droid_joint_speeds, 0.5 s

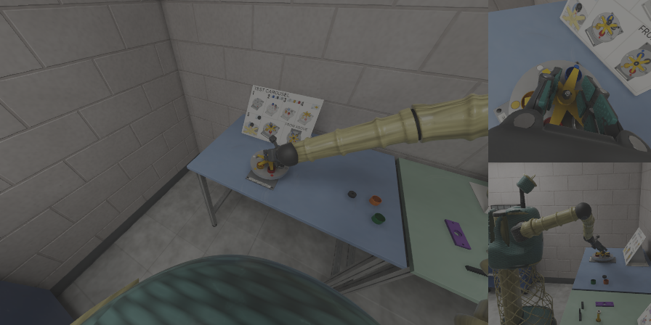R joints 112 19 51 116 34 43 102, 749 110 898, 64 37 -67, 50 -87 0, 39. Torso joints 615. Camera 126 27 1466, 66 24 -71, 34 -94 0

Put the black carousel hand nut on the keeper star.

[0.09, 0.02, -0.02, 0.03, 0.07, -0.05, -0.04, 0.52, 0.002]
